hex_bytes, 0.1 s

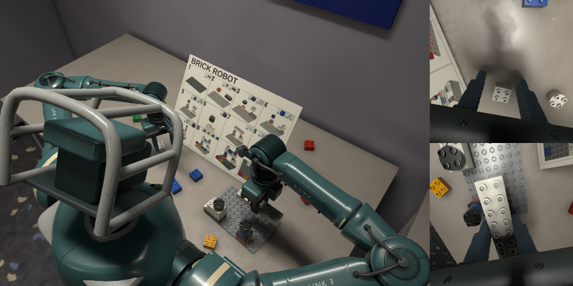R 105 727 440, 0 100 0, 68 0 73, 31. L -178 792 705, 1 100 -2, -92 0 -40, 44. Base. Camera 856, -1 74 67, 100 2 0

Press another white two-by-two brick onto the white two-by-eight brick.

8AE755812800800800CFF76583082580F7FC82998E800800800
